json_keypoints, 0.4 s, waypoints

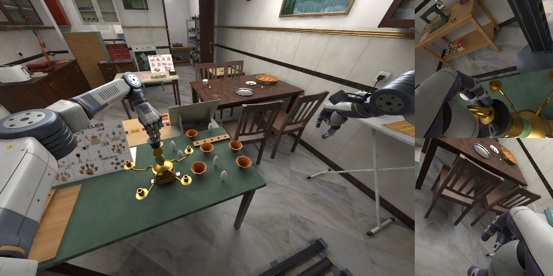R 541 -419 1178, 9 -2 -100, 98 -17 9, 26, tips 15 18 124, 15 76 125, 7 43 74, -10 40 66, -21 39 59. L 609 240 1097, 0 0 -100, 68 73 0, 24, tips 14 -27 125, 24 -65 125, 6 -66 126, -10 -43 56, -22 -41 51. Base. Head 0 40. Camera 136 -1 1477, 77 0 -64, 0 -100 0
{"right": {"points": [530.6, -416.9, 1297.7, 518.7, -414.9, 1176.1, 564.1, -422.6, 1180.3], "thumb": [15.0, 18.1, 124.2], "index": [15.2, 75.5, 125.2], "middle": [6.5, 43.1, 74.0], "ring": [-9.8, 40.4, 66.1], "little": [-21.0, 38.9, 59.5]}, "left": {"points": [609.0, 240.5, 1216.8, 624.0, 256.4, 1096.8, 594.2, 224.3, 1096.9], "thumb": [14.2, -27.0, 125.1], "index": [23.7, -65.3, 125.3], "middle": [6.4, -66.1, 125.9], "ring": [-10.1, -43.2, 55.8], "little": [-21.9, -41.5, 51.1]}, "base": [0.0, 0.0, 0.000], "head": [-0.002, 0.693]}

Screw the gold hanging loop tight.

{"right": {"points": [530.1, -416.2, 1298.0, 518.0, -414.3, 1176.3, 563.8, -422.1, 1180.6], "thumb": [14.8, 18.1, 124.2], "index": [15.1, 75.9, 125.7], "middle": [6.5, 43.1, 74.1], "ring": [-9.8, 40.6, 65.8], "little": [-21.6, 38.6, 59.7]}, "left": {"points": [609.0, 240.7, 1217.3, 606.5, 267.3, 1097.4, 611.7, 214.5, 1097.3], "thumb": [14.7, -22.6, 124.6], "index": [23.7, -70.8, 125.3], "middle": [6.4, -70.7, 125.9], "ring": [-10.0, -41.5, 61.1], "little": [-21.4, -39.3, 54.9]}}
